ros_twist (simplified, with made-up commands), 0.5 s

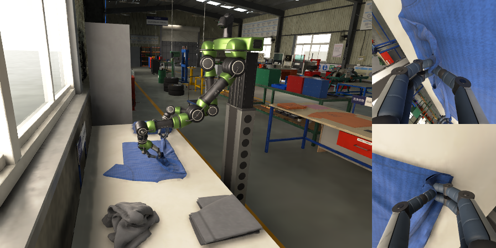R 418 -286 45, 0 0 -100, -94 -34 0, 0, tips 0 -5 140, 12 7 144, -12 7 144. L 558 180 83, -67 0 -75, 67 -43 -60, 0, tips 0 3 145, 12 -10 145, -12 -7 148. Base. Camera 837 1643 746, -29 -91 -28, -96 29 3

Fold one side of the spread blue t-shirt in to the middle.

right_twist: {linear: {x: 0.004, y: 0.000, z: -0.006}, angular: {x: 0.00, y: 0.00, z: 0.00}}
right_gripper: {position: 0.000}
right_thumb: {thumb_x: 0.000, thumb_y: 0.000, thumb_z: 0.000}
right_index: {index_x: 0.000, index_y: 0.000, index_z: 0.000}
right_middle: {middle_x: 0.000, middle_y: 0.000, middle_z: 0.000}
left_twist: {linear: {x: 0.011, y: 0.000, z: -0.025}, angular: {x: 0.01, y: 0.09, z: 0.01}}
left_gripper: {position: 0.000}
left_thumb: {thumb_x: 0.000, thumb_y: 0.007, thumb_z: 0.011}
left_index: {index_x: 0.000, index_y: -0.008, index_z: 0.006}
left_middle: {middle_x: 0.000, middle_y: -0.010, middle_z: 0.008}
cmd_vel: {linear: {x: 0.000, y: 0.000}, angular: {z: 0.000}}
